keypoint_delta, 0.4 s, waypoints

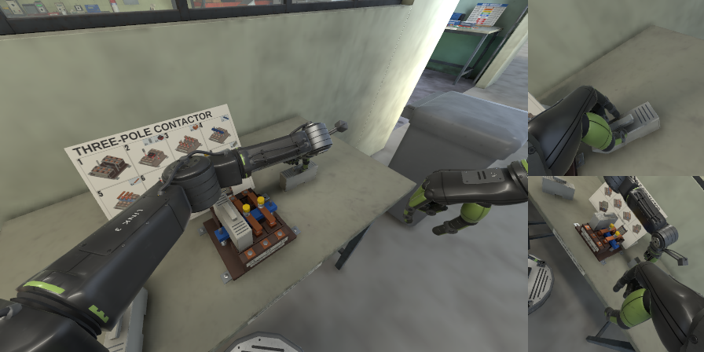R 302 323 204, 0 100 0, -86 0 52, 18, tips 15 24 124, 15 70 125, 6 44 74, -10 40 66, -21 39 60. L 124 452 521, 20 97 11, 48 0 -88, 13, tips 15 -27 124, 15 -67 126, 7 -43 74, -10 -40 66, -21 -39 59. Base. Camera 535, 0 70 72, 100 0 0

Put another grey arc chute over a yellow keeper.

R500500500496500502504501498t500500500i500499500m500500500r500500500l500500500 L500501500497499506504499493t500496500i500507500m500500500r500500500l500500499 B500500500
